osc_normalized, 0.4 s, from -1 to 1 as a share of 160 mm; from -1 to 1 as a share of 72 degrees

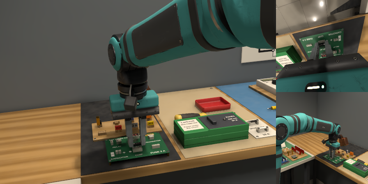R 678 -83 41, 0 0 -100, 34 94 0, 19. Camera 126 219 391, 82 -47 -33, -51 -86 -6

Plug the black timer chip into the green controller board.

[0.000, 0.001, -0.079, 0.000, 0.000, 0.000, 1.00]
